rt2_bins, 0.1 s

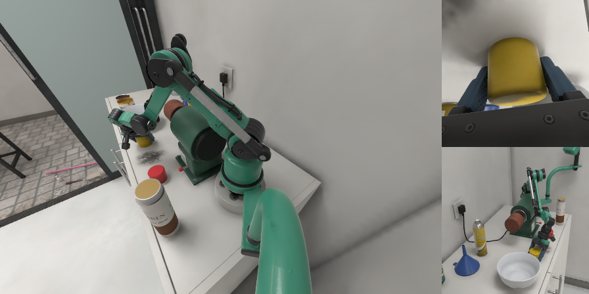R 407 -171 22, 14 -50 -86, 96 27 0, 56. Camera 14 257 395, 12 -75 -65, -99 -16 0

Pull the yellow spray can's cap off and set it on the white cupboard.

0 128 128 128 128 128 128 0
